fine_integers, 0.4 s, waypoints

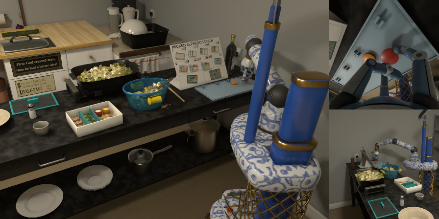R 691 -31 881, 11 10 -99, -77 -62 -15, 47, tips 0 29 102, 29 17 146, -27 16 146. Base. Camera -1171 613 1690, 87 -5 -50, -4 -100 2
69052,-3141,88068,-27108,12871,-907,4690,0,2870,10183,2900,1704,14619,-2744,1649,14645,0,0,0

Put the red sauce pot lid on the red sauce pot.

63950,-498,103610,-26645,13898,-943,3171,0,2860,10189,2179,1576,14482,-1993,1537,14457,-1,0,0
